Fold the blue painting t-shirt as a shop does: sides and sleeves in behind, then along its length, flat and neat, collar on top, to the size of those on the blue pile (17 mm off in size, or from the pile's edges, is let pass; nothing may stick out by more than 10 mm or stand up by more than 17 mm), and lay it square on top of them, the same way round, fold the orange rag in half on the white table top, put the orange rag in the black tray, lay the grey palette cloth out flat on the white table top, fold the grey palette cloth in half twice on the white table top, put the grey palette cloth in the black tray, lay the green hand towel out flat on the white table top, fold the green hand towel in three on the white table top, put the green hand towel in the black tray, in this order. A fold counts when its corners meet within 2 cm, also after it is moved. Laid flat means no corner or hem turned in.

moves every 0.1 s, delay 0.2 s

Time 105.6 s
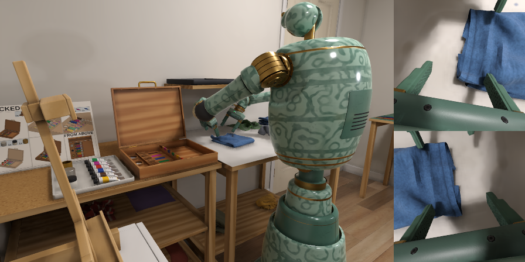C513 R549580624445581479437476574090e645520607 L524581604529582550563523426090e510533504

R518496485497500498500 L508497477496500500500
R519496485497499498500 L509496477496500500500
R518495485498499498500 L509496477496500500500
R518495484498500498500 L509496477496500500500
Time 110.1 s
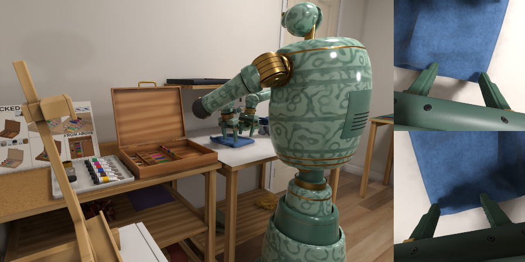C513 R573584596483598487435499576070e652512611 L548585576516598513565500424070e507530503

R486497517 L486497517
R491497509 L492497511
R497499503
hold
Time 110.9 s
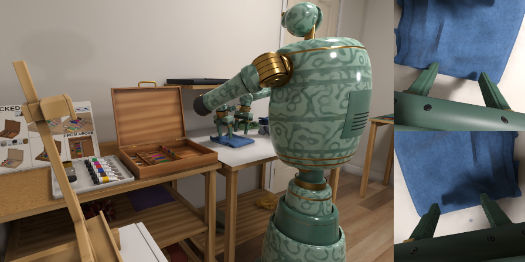C513 R567583604483598487435499576070e646510610 L542583583516598513565500424070e509528507

R493497505492499513500 L495497507509500492500
R493497505492500513500 L495497507510500491500
R492496505492500513500 L494496507510500492500
R492496506492499513500 L494496508510500493500
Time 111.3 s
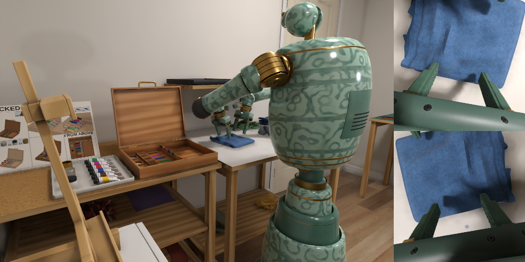C513 R564582605469593478435497576070e651514610 L540582585525594524565502424070e507530503

R491498510495499509500 L492499511506500495500
R489501514 L489502514
R487502515 L488503515
R487503514 L488503514
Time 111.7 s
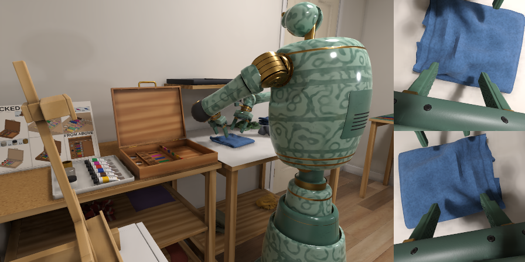C513 R560581609456584469435494576070e654518609 L537581590533588534565505424070e507533499

R493506508 L493505509
R498510502 L498509503
R500512500 L500512499
R500512500 L500512499
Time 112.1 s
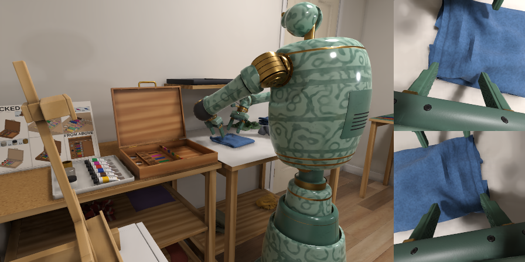C513 R556583614456584469435494576070e647519608 L533584595533588534565505424070e509532504

R500511500 L500512499
R501511500 L500511499
R501507499 L501507500
L501502500
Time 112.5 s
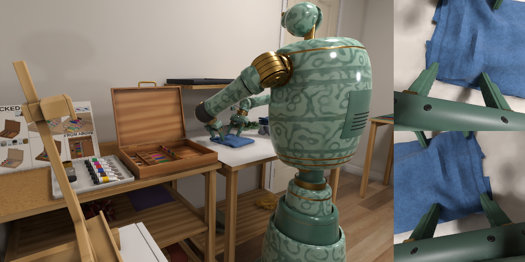C513 R556588614456584469435494576070e646522606 L532589594533588534565505424070e511535504

hold
hold
R503493500501500501490
R505486500502500503500
R506482500502500504500
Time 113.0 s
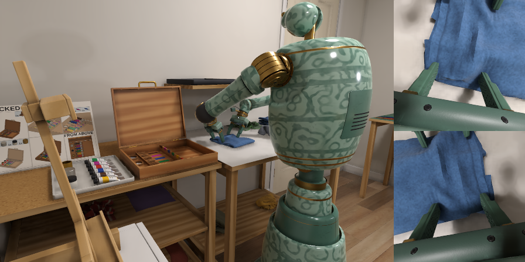C513 R556590614456584469435494576070e646523606 L533590594533588534565505424070e512535504

R507482499502500504500
R507483499502500504500
R508484498502500504500
R516487491502499505500
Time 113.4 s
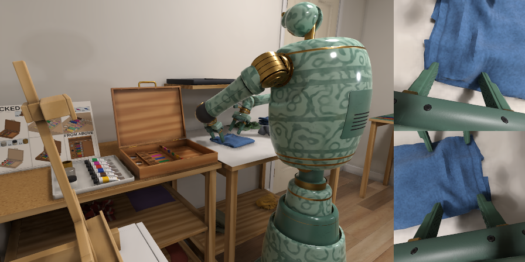C513 R559583614452583472436488576060e653520608 L533590594533588534565505424070e512535504

R525490483503499506500
R531492478503499507500
R531492477503499507500
R531492477502498507500
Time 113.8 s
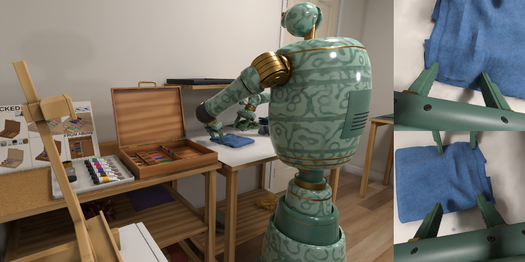C513 R565578610446580475437481575060e665519610 L533590594533588534565505424070e512535504

R530492478502498507500
R530492478503499507500
R528493479503499507500
R518496486
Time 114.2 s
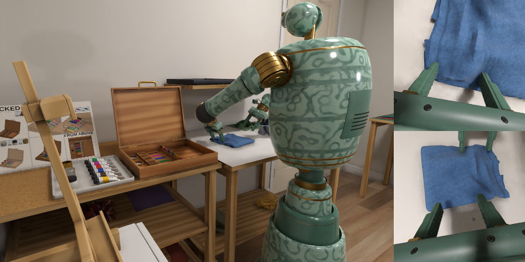C513 R579574601438575477438471573060e684519607 L533590594533588534565505424070e512535504

hold
R500500499
hold
hold
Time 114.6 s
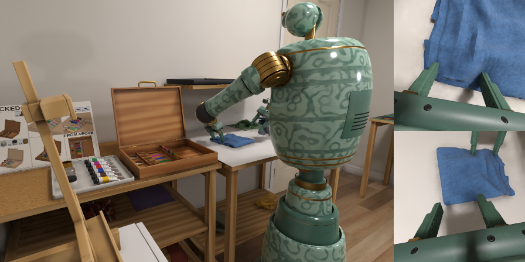C513 R587572595434572479440465571060e694517604 L533590594533588534565505424070e512535504

hold
hold
R497498498500499502500
R493495493499498504500
R488492488498497507500e496501501
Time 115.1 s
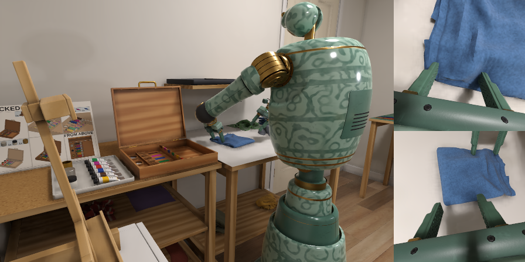C513 R587572595434572479439465571060e694517604 L533590594533588534565505424070e512535504

R482488484497497511500e494501502
R478483480496497514500e493504501
R474478477495496517500e491507501
R471474476494497519500e489508501
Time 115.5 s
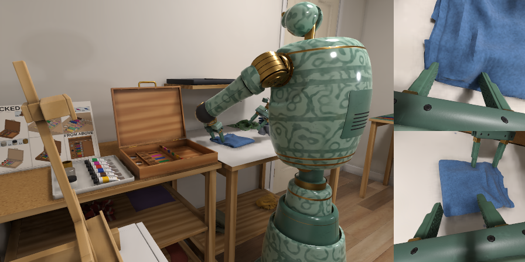C513 R582569591428564474440461570060e692518604 L533590594533588534565505424070e512535504

R469470478494500521500e488510501
R470467481493503523500e487511500
R471465486493506523500e486512499
R472466492494510522500e484512499
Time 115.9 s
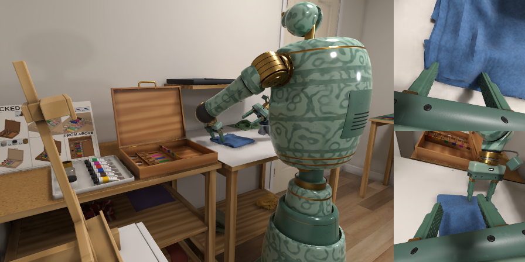C513 R570558581414540468450452572060e688521605 L533590594533588534565505424070e512535504

R474470498495514519500e483513498
R477476506495518516500e482514497
R480486512495522511500e481515496
R485496515496523505500e481515496
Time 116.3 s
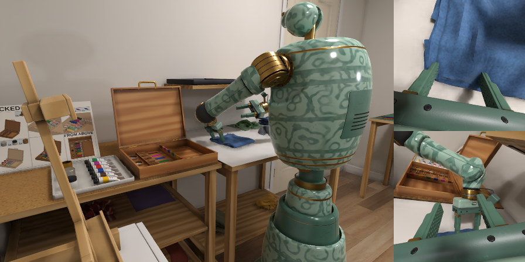C513 R558544578403509478477447582060e681526605 L533590594533588534565505424070e512535504

R490507517498524499500
R495519516500525493500
R500529512502524486500
R505536506503521481500
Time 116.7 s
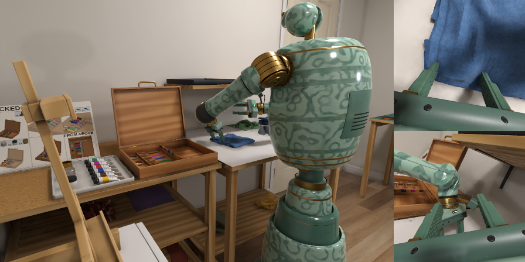C513 R551542584401500510509451587060e673532603 L533590594533588534565505424070e512535504

R511540501504517476500
R516540495506513473500e481510492
R519539490507509471500e481508493
R521536487508505470500e482509492
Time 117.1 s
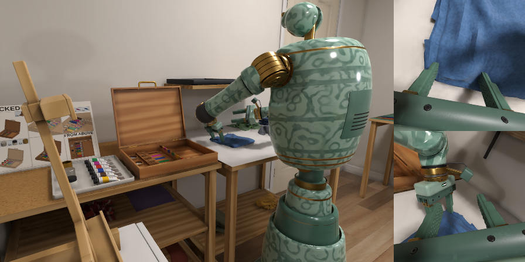C513 R552557587411523540521442579060e664537600 L533590594533588534565505424070e512535504

R521531485508501471500e484509492
R522526483508498472500e485508492
R521520484508496474500e486507492
R519516485508495476500e488506492
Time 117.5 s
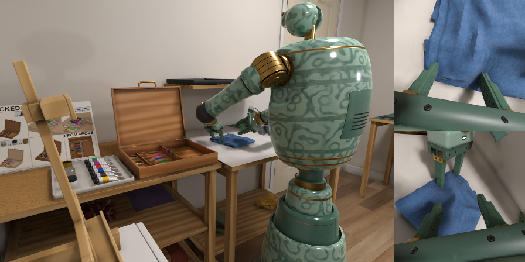C513 R561572582431552551498429570060e657541597 L533590594533588534565505424070e512535504

R515512487506494480500e490505493
R513509489505494484500e492504495
R510505491504495488500e493503496
R506503494503497491500
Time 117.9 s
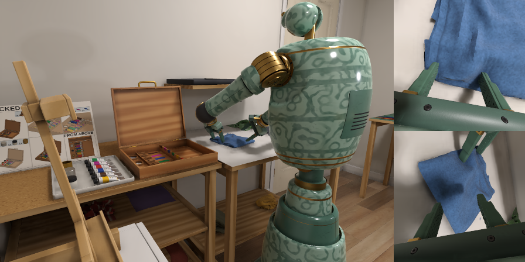C513 R569580576448567553468427560060e653543594 L533590594533588534565505424070e512535504

R503501497502498495500
R501500499
hold
hold
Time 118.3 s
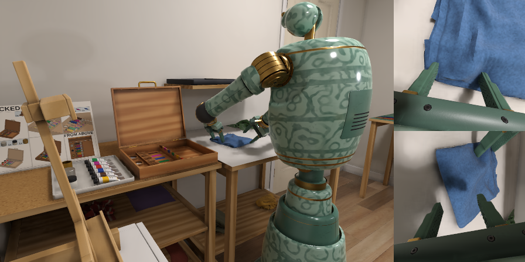C513 R572581573454571554454429554060e650544593 L533590594533588534565505424070e512535504

R498504503
R495509506
R494511508
R494510507 L500501500
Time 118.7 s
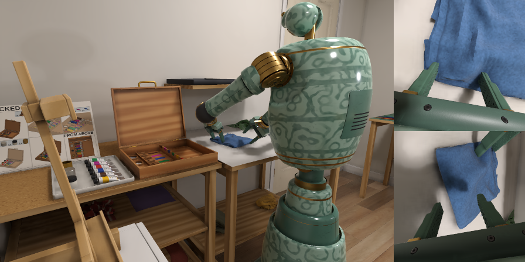C513 R571583574454571554454429554060e650544593 L533590594533588534565505424070e512535504

R496507505
R497504503
R498504503
R498503502
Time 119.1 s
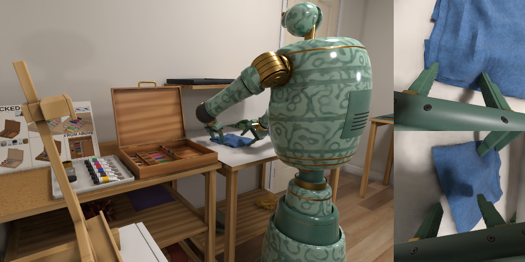C513 R569587576454571554454429554060e649543594 L533590594533588534565505424070e512535504

R499502501
hold
hold
R498501503
R497500505
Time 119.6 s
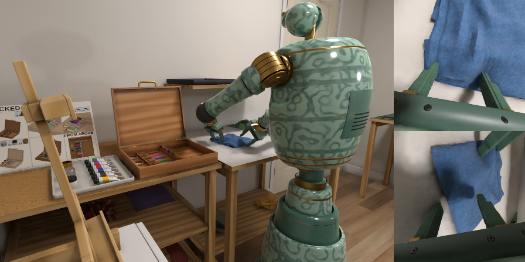C513 R569587577454571554454429554059e649542594 L533590594533588534565505424070e512535504

R495500506
R496500505
R496500505
R496500505
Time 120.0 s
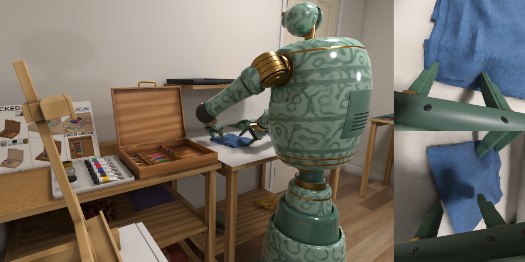C513 R567587578454571554454429554060e648542595 L533590594533588534565505424070e512535504

R496500505
R496500505
R496500505
R496500504
